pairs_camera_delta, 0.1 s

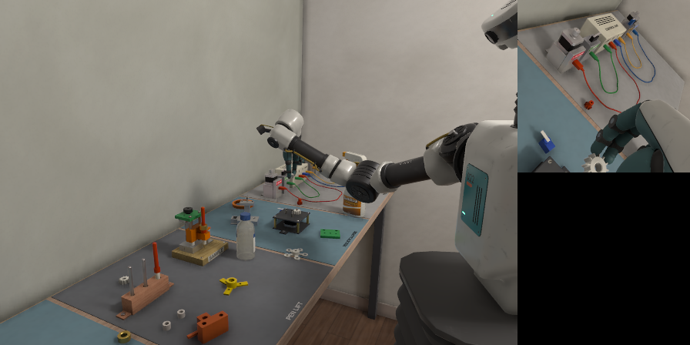R 115 2 1402, 1 97 26, 26 -25 93, 22, tips 15 26 124, 24 64 125, 6 63 125, -10 41 58, -22 41 53. Base. Camera 567, -1 -96 -26

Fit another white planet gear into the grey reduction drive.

position x=-5 y=+16 z=-3 rotation rx=+0.0 ry=-2.3 rz=-1.2 grip=-15 thumb thumb_x=+0 thumb_y=+7 thumb_z=-2 index index_x=+0 index_y=-4 index_z=-1 middle middle_x=+0 middle_y=-2 middle_z=-1 ring ring_x=+0 ring_y=+0 ring_z=+0 little little_x=+1 little_y=-1 little_z=+1
